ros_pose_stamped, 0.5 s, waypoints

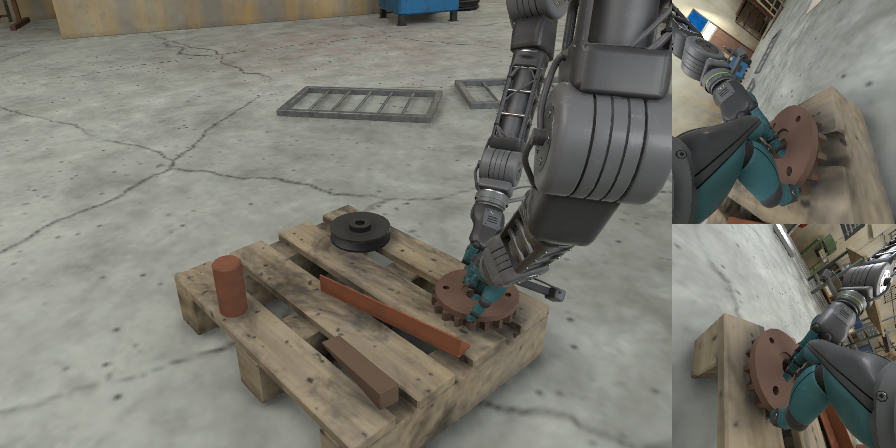R 36 -63 155, 36 -6 -93, 22 97 3, 27, tips 13 19 124, 16 76 126, 7 45 63, -10 43 56. L 68 36 155, 32 -18 -93, 40 91 -4, 27, tips 15 -18 124, 18 -75 126, 6 -45 63, -10 -43 56. Base. Camera 397 814 780, -9 -87 -48, -99 13 -4
right_pose: {position: {x: 0.0364, y: -0.0630, z: 0.1547}, orientation: {x: 0.114, y: 0.976, z: -0.007, w: 0.185}}
right_gripper: {position: 0.0268}
right_thumb: {thumb_x: 0.0135, thumb_y: 0.0186, thumb_z: 0.1241}
right_index: {index_x: 0.0161, index_y: 0.0761, index_z: 0.1257}
right_middle: {middle_x: 0.0066, middle_y: 0.0447, middle_z: 0.0630}
right_ring: {ring_x: -0.0099, ring_y: 0.0428, ring_z: 0.0557}
left_pose: {position: {x: 0.0682, y: 0.0359, z: 0.1554}, orientation: {x: 0.199, y: 0.962, z: -0.056, w: 0.179}}
left_gripper: {position: 0.0267}
left_thumb: {thumb_x: 0.0148, thumb_y: -0.0180, thumb_z: 0.1241}
left_index: {index_x: 0.0178, index_y: -0.0747, index_z: 0.1259}
left_middle: {middle_x: 0.0065, middle_y: -0.0446, middle_z: 0.0628}
left_ring: {ring_x: -0.0099, ring_y: -0.0427, ring_z: 0.0557}
base: {forward: 0.0000, left: 0.0000, turn_left: 0.000}

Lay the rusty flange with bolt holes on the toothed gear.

right_pose: {position: {x: 0.0350, y: -0.0626, z: 0.1527}, orientation: {x: 0.116, y: 0.976, z: -0.008, w: 0.184}}
right_gripper: {position: 0.0308}
right_thumb: {thumb_x: 0.0134, thumb_y: 0.0149, thumb_z: 0.1242}
right_index: {index_x: 0.0161, index_y: 0.0795, index_z: 0.1258}
right_middle: {middle_x: 0.0066, middle_y: 0.0448, middle_z: 0.0629}
right_ring: {ring_x: -0.0098, ring_y: 0.0420, ring_z: 0.0565}
left_pose: {position: {x: 0.0682, y: 0.0382, z: 0.1524}, orientation: {x: 0.198, y: 0.962, z: -0.053, w: 0.180}}
left_gripper: {position: 0.0308}
left_thumb: {thumb_x: 0.0148, thumb_y: -0.0143, thumb_z: 0.1242}
left_index: {index_x: 0.0177, index_y: -0.0783, index_z: 0.1261}
base: {forward: -0.0001, left: 0.0000, turn_left: 0.000}
